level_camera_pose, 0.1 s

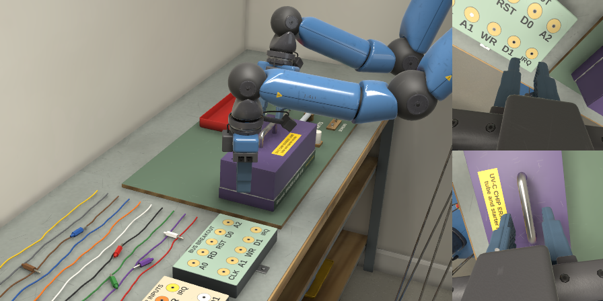R 124 692 1577, -14 94 -31, -91 0 42, 34. L 53 716 1277, 0 100 0, 0 0 100, 20. Base. Camera 873, 1 45 89, 100 -2 0
R531673644486594469409500542034 L513679569500600500500500600020 B500500500

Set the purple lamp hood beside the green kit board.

R531675644
